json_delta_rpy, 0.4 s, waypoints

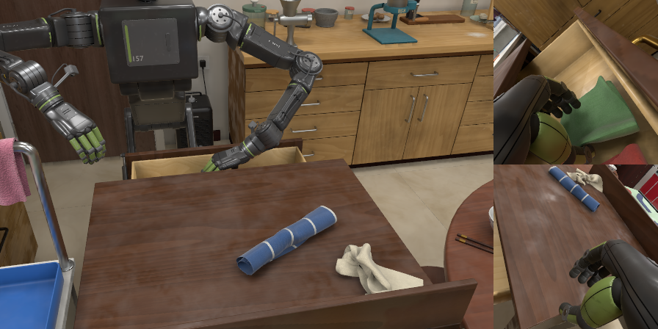R 480 -173 916, -4 15 -99, 69 71 8, 36, tips 15 21 124, 21 73 126, 4 72 125, -12 73 122, -28 75 109. L 354 159 696, 1 -26 -96, 0 96 -26, 54, tips 15 -12 125, 21 -81 125, 4 -81 125, -13 -82 122, -27 -84 109. Base. Camera 1482 -2 1496, -82 18 -54, 21 98 1

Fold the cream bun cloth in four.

{"right": {"position": {"x": 0.1, "y": 0.0, "z": 0.0}, "rotation": {"roll": 0.1, "pitch": -0.1, "yaw": 0.0}, "thumb": {"thumb_x": 0.3, "thumb_y": -0.7, "thumb_z": -0.4}, "index": {"index_x": 0.0, "index_y": 0.1, "index_z": 0.0}, "middle": {"middle_x": 0.0, "middle_y": 0.1, "middle_z": 0.0}, "ring": {"ring_x": 0.3, "ring_y": -0.2, "ring_z": -0.1}, "little": {"little_x": -0.1, "little_y": 0.2, "little_z": 0.0}}, "left": {"position": {"x": 0.2, "y": 14.4, "z": 27.5}, "rotation": {"roll": 5.3, "pitch": 0.1, "yaw": -0.4}, "thumb": {"thumb_x": 0.1, "thumb_y": -0.1, "thumb_z": 0.0}, "index": {"index_x": 0.0, "index_y": -0.1, "index_z": 0.0}, "middle": {"middle_x": 0.0, "middle_y": -0.1, "middle_z": 0.0}, "ring": {"ring_x": 0.0, "ring_y": -0.1, "ring_z": 0.0}, "little": {"little_x": -0.8, "little_y": -0.7, "little_z": -0.1}}, "base": {"forward": 0.2, "left": 0.0, "turn_left": 0.0}}
